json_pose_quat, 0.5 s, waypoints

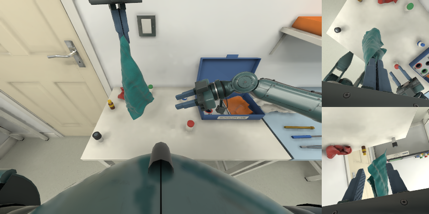R 408 -71 188, 10 87 -49, -99 11 -1, 41. L 455 103 392, 0 0 -100, 47 -88 0, 2. Base. Head 0 48. Camera 108 0 489, 67 0 -74, 0 -100 0
{"right": {"position": [0.408, -0.071, 0.188], "rotation": [0.378, -0.577, 0.643, 0.334], "gripper": 0.041}, "left": {"position": [0.455, 0.103, 0.392], "rotation": [0.001, -0.970, -0.244, 0.000], "gripper": 0.002}, "base": [0.000, 0.000, 0.000], "head": [0.000, 0.838]}

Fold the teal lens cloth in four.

{"right": {"position": [0.407, -0.052, 0.186], "rotation": [0.415, -0.542, 0.651, 0.332], "gripper": 0.038}, "left": {"position": [0.471, 0.106, 0.392], "rotation": [0.000, -0.935, -0.354, -0.004], "gripper": 0.001}, "head": [-0.002, 0.836]}
